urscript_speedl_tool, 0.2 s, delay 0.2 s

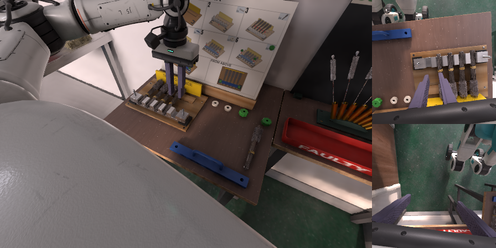R 432 228 -83, 0 100 0, -79 0 62, 128. L -34 359 427, -2 100 -5, -90 0 44, 26. Base. Head 38 52. Camera 452, 0 78 62, 100 0 0

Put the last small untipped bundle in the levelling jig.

speedl(in_tool([0.000, 0.000, 0.000, 0.00, 0.00, 0.00]), a=5) # right
rq_move(0) # right
speedl(in_tool([0.044, -0.232, -0.003, 0.00, 0.00, 0.00]), a=5) # left
rq_move(204) # left
set_base([0.000, 0.000, 0.00])
set_head([0.00, 0.00])
